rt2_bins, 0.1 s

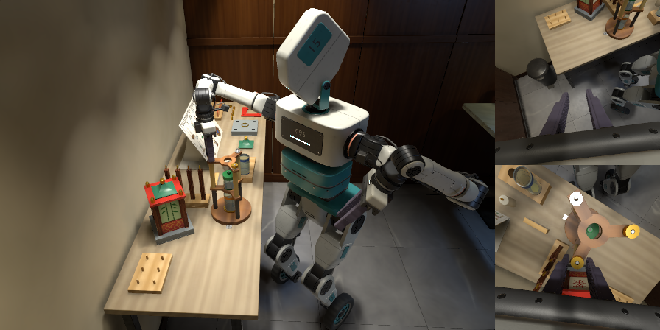R 375 -276 299, -1 1 -100, 40 92 1, 36. L 361 349 368, 25 -43 -87, -86 -50 0, 36. Base. Camera 1027 742 1060, -53 -64 -56, -76 65 -3

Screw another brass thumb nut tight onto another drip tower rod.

0 128 128 128 128 128 129 218 128 128 128 128 128 128 183 128 128 128
